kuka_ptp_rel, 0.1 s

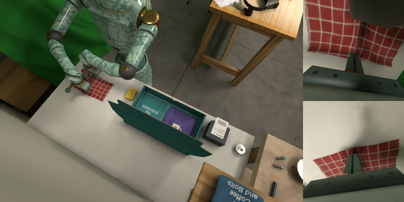R joints 80 10 -84 75 107 -107 -80, 519 -19 804, -5 -1 -100, -2 -100 1, 2. L joints 88 9 -101 101 101 -97 125, 404 -23 804, 5 0 -100, 0 -100 0, 2. Torso joints 265. Base. Camera 792 599 1864, -36 -17 -92, -46 89 2

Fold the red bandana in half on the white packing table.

R: PTP_REL {A1 0.82, A2 0.25, A3 0.08, A4 0.72, A5 1.12, A6 -0.77, A7 0.80}
R: GRIP(0.0)
L: PTP_REL {A1 1.01, A2 0.01, A3 0.31, A4 0.49, A5 1.21, A6 -0.45, A7 0.42}
L: GRIP(4.7)
